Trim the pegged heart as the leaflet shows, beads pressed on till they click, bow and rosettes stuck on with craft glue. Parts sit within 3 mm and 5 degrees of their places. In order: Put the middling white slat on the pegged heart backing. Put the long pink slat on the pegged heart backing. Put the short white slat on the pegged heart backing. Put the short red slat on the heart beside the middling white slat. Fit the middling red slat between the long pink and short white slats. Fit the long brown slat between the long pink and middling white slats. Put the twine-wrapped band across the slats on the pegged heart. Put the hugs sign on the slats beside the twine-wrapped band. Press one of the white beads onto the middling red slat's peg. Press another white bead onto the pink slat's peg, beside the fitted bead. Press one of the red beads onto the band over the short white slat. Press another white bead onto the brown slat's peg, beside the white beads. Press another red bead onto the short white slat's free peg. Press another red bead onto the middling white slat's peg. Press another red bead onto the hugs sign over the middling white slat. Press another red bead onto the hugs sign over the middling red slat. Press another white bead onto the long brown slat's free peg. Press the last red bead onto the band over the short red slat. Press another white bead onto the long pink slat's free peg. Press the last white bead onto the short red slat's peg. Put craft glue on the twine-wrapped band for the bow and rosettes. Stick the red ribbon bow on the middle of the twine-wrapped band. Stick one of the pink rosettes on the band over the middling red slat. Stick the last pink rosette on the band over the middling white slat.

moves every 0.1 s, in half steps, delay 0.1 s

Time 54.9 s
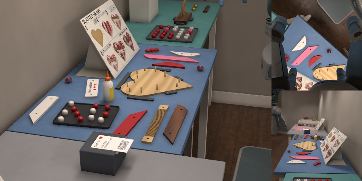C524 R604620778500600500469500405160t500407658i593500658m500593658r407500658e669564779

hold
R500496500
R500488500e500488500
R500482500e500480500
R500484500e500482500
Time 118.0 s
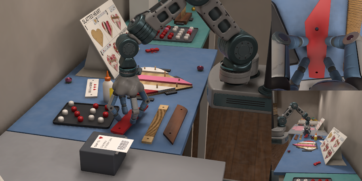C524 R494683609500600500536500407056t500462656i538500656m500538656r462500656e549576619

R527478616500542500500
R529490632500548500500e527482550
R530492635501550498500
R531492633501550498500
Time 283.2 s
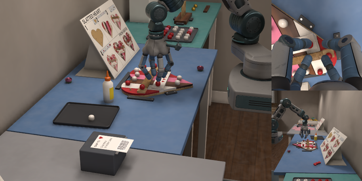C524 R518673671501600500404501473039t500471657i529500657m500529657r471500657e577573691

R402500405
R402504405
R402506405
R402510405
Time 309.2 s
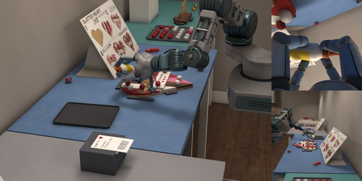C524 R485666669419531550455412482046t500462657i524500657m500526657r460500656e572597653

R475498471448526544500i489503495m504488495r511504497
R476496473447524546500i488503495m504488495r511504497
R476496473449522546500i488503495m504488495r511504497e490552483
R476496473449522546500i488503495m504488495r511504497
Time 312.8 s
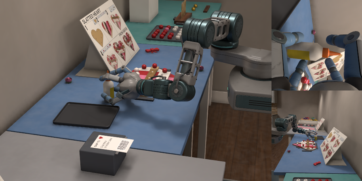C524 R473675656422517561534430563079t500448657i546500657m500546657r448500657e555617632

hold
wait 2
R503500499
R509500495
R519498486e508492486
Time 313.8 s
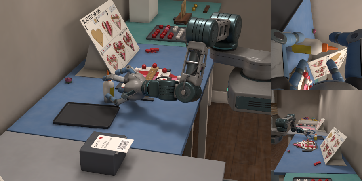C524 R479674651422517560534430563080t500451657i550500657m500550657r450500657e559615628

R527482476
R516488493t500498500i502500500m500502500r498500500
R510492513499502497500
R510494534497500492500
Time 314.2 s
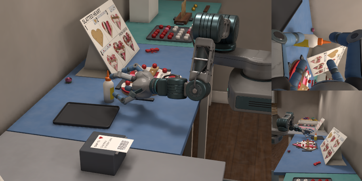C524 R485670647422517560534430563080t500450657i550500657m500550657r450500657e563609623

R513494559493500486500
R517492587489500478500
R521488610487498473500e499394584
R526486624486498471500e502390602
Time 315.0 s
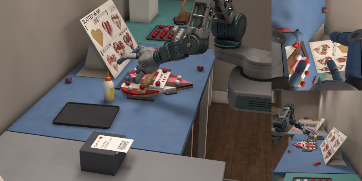C524 R494667684431548553511434574084t500449657i551500657m500551657r449500657e567578658

R526494629484498470500
R527496631484496470500
R525498631483496472500
R525500631481494471500
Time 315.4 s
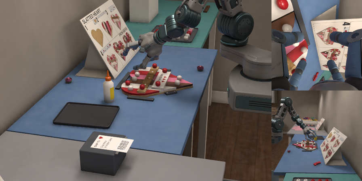C524 R500666711442568546496442581084t500449657i551500657m500551657r449500657e578567687

R526502629481494471500
R526504629481494471500
R524508628483494472500
R525512631483494472500
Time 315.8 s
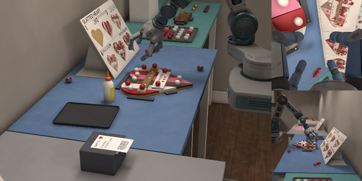C524 R506667738456583534482455587084t500449657i551500657m500551657r449500657e587566704

R525514631481494473500
R526516629481494473500e473542584
R526520629483494474500e467554588
R524522628483494474500
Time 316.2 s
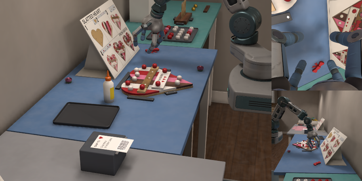C524 R512670765473594521471471591084t500449657i551500657m500551657r449500657e582572720

R522522627482494475500
R521520620484494476500
R520516607485494479500
R513512585489496485500
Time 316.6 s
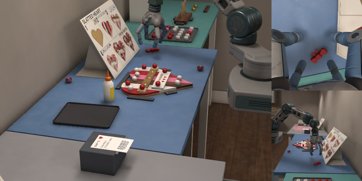C524 R518675791491599507462490592084t500449657i551500657m500551657r449500657e573588739

R507510557494498489500
R504506532499500493500
hold
hold
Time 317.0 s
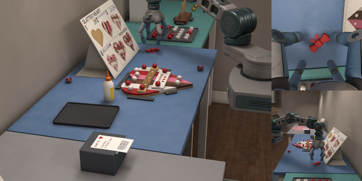C524 R521677804500600500460500592084t500449657i551500657m500551657r448500657e566605748

R497498501
R497498501500500500500
hold
hold
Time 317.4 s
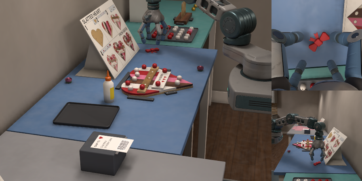C524 R521677804500600500460500592084t500449657i551500657m500551657r448500657e565606748

R497514501
R494530504500498500500
R493544506
R495548507
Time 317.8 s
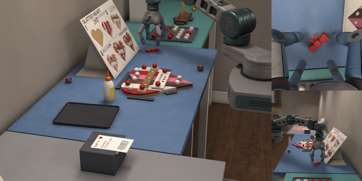C524 R520680805500600500459500591084t500449657i551500657m500551657r448500657e565608749

R499542504
R497530501
R500516500
hold
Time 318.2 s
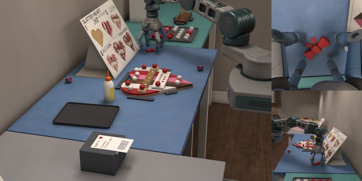C524 R519689806500600500459500591084t500449657i551500657m500551657r448500657e563613749

hold
R498498499500498500500t500506500i494500500m500494500r506500500
Rt500512500i488500500m500488500r512500500
R500500500i488500500
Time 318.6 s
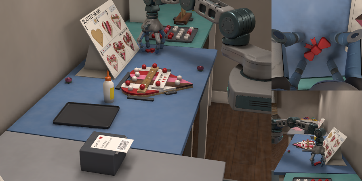C524 R519689806500600500458500591079t500451657i549500657m500549657r451500657e563613749

Rt500501500i497500500m500498500r502500500
Rt500502499i494500498m500495498r506500498
Rt500504498i489500497m500491497r511500497
Rt500507498i488500497m500489497r512500497
Rt500506499i487500497m500491498r513500497
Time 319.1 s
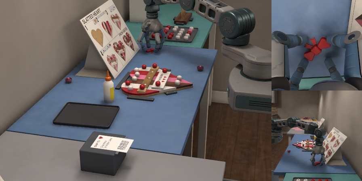C524 R519689806500600500458500591060t500460656i543500657m500539656r457500657e563614750

hold
hold
hold
hold
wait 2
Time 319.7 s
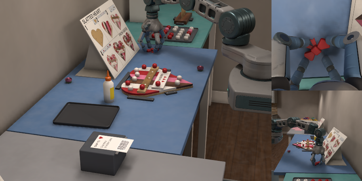C524 R519689806500600500458500591046t500466655i540500657m500530654r460500657e563614750

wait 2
R500488500
R499474497
R499452487500498500500
R498440467500492500500e516438481
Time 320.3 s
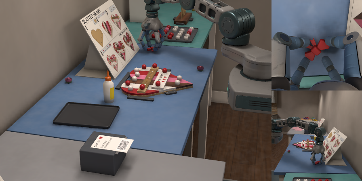C524 R519687806500600500458500591046t500466655i538500657m500530654r461500656e563612749

R496446429500482500500e527412464
R497462395500474500500r508500498e530400445
R496472376500470500500
R494474370498468499500
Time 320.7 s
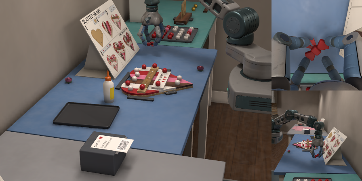C524 R519677792500600501448499586046t500466655i538500656m500530654r462500656e568595742

R495476373498468499500
R495480373498470499500
R494486370498470499500i493500498
R491492372496468499500
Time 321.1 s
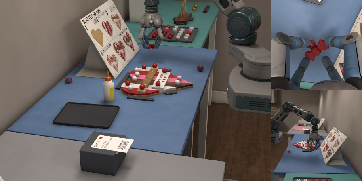C524 R517672766499600501430499572046t500466655i537500656m500530654r463500656e573580727

R493496372496468499500
R493502372498468499500i494500498m500501500r506500498e511480451
R494506370498468499500
R493510372499468497500t500499500
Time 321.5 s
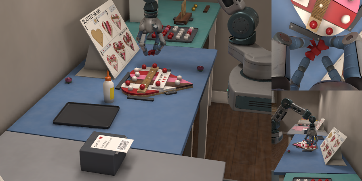C524 R516671739499600501416499554046t500466655i537500656m500530654r463500656e576573715

R490512373498468499500
R493514377498470499500t500500501m500499500
R496516393498474499500t500501500i494500498r506500498
R496516412500478500500
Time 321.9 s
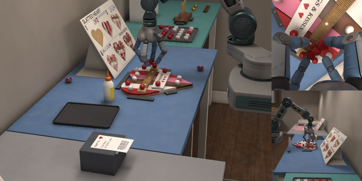C524 R514673712500600500406500534047t500465655i536500656m500531654r463500656e575571705

R497520447500486500500t500497502i502500502m500507504r499500502
R500522478t500496502m500508503r498500502
R501516498i502500502r498500502
R499506502m500503501
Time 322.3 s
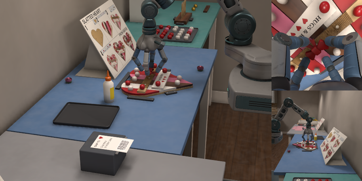C524 R514678700500600501403500523053t500463657i538500657m500535657r462500657e572571700

hold
R500500500i499500500r501500500
hold
R500500500
Ri498500499r502500499
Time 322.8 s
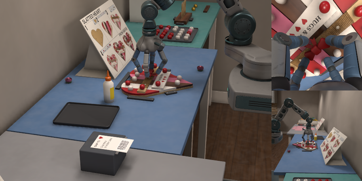C524 R514678700500600500403500524057t500462658i540500658m500538658r460500658e572571700

R497504501
R497512501500498500500r503500499
R495518502i497500499r504500499
R497518503500498500500i496500499
R497514501i495500499r505500499
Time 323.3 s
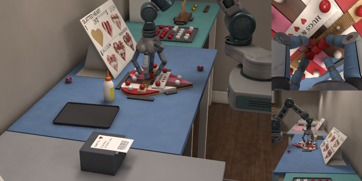C524 R513681700500600500403500523057t500462658i541500658m500538658r460500658e570572700

R500512500
R500508500i494500498r506500498
Ri493500498
Ri493500498
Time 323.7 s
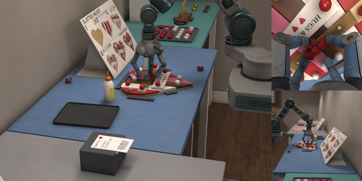C524 R513683701500600500403500522057t500462658i541500658m500538658r460500658e569573700

Ri493500498r506500499
Ri492500498
Rr506500499
Ri492500499r506500499
Rt500493500i499500500m500506500r500500499
Rt500488500i507500500m500512500r492500500
Ri509500500r490500500
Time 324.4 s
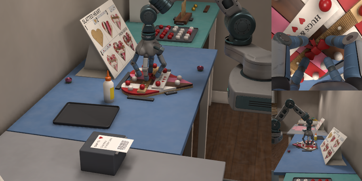C524 R513683700500600500402500522059t500461658i539500657m500539658r461500657e569573700

Ri509500500r489500501
Ri506500500r494500501
Rr497500500
hold
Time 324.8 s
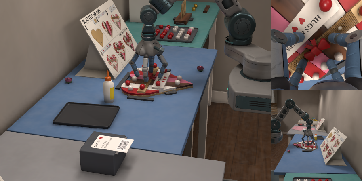C524 R513683701500600500403500522080t500450658i548500657m500550658r451500658e569573700

hold
R500496500
R499494502500502500500t500506500i494500500m500494500r506500500
Rt500512500i489500500m500488500r512500500
Rt500508500i493500500m500492500r508500500
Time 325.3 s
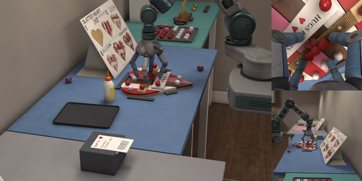C524 R513683701500600500403500523079t500451658i549500657m500549658r451500657e569573700

Rt500503499i495500499m500494499r505500499
Rt500502499i491500498m500493498r508500498
Rt500505498i488500497m500490497r511500497
Rm500492497
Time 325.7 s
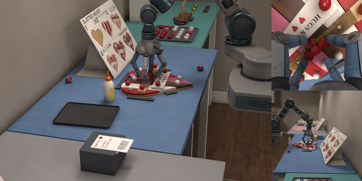C524 R513683701500600500403500523061t500459657i543500657m500540657r457500657e569573700

Rt500506499i486500497m500492498r514500497
hold
Rr513500497
Rm500499500
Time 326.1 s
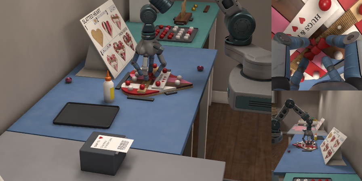C524 R513683701500600500403500523045t500466655i540500657m500530654r459500657e569573700

R503500499t500495502i498500500m500509503r503500500
R503502497500502500500t500495502i498500500
R501502496r504500501
Rt500492500i503500500m500510501r498500500
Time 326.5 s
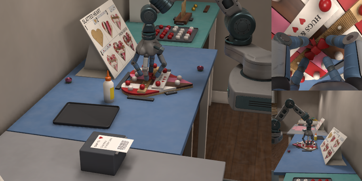C524 R513683700500600500403500524054t500463657i540500658m500536657r459500658e569573700

Rt500488500i511500500m500514501r491500500
Rt500489500i513500500r489500499
Ri509500500r490500499
Ri503500500m500503500r496500500
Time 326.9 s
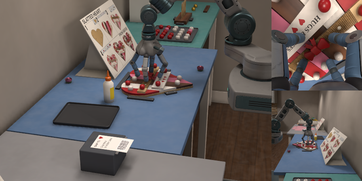C524 R513683700500600500403500524078t500451657i550500658m500548658r451500658e569573700

Ri499500500r501500500
Rr502500500
Rr501500500
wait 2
R500488500
R505476504t500506500i494500500m500494500r506500500
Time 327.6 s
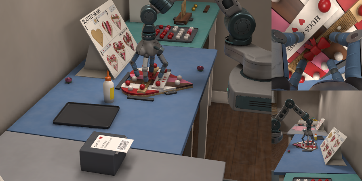C524 R513683700500600500403500524081t500450657i550500658m500550658r450500657e569573700

R524468516t500512500i488500500m500488500r512500500
R548466530t500512500i488500500m500488500r512500500
R576470548t500501500i498500500m500498500r502500500
R595476559t500504499i493500498m500493498r507500498
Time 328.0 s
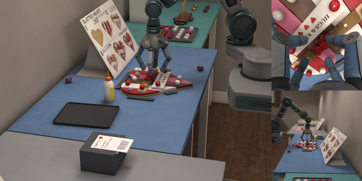C524 R520676705499600500403499524059t500461657i540500658m500540658r460500657e576569701

R605482566t500503500i496500500m500496500r504500500
R607488566t500504499i494500499m500494499r505500499
R607496566t500505499i492500498m500492498r507500498
R606504568t500499500i501500500m500501500r499500500
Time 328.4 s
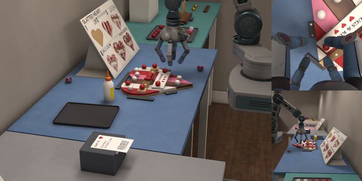C524 R541673718499600500403499524053t500464657i536500657m500535657r464500657e596564706

R606512568t500502500i497500499m500497499r503500500e575498517
R601518564t500498501i503500501m500503501r497500501
R592518556t500502500i497500500m500497500r502500500
R572516546t500505499i492500498m500492498r507500498
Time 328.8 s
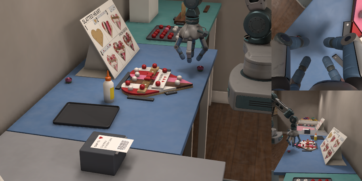C524 R563676732499600500403499524050t500465657i534500656m500534656r466500657e612563709

R552512532t500507498i489500497m500489497r510500497
R533508520t500498501i504500501m500504501r497500501
R513504510r494500502
hold
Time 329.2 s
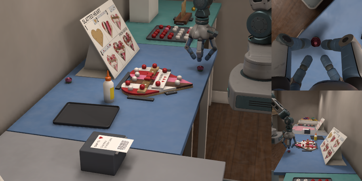C524 R573678738499600500403499524042t500468656i529500655m500529656r470500655e618563710

R500500500
hold
hold
R501512498t500502500i498500500m500498500r501500500
R501528498t500505498i493500498m500493498r506500498
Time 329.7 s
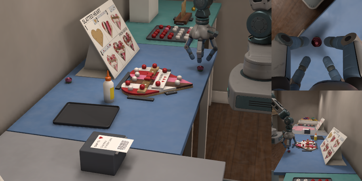C524 R573678738500600500403500524052t500464658i535500657m500535657r465500657e618563711

R501540498t500502500i499500500m500499500r501500500
R501542498t500504499i495500499m500495499r506500499
R501536498t500499501i501500501m500501501r499500501
R501528498t500503499i495500499m500495499r504500499
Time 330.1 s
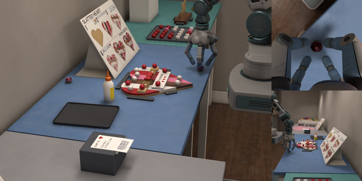C524 R573685737500600500403500524045t500468657i532500656m500532657r468500656e613565713

R502516501t500500501i500500501m500500501r500500501
Rt500504499i495500499m500495499r505500499
Rt500500501i500500501m500499500r500500501
Rt500504500i497500501m500497501r503500501
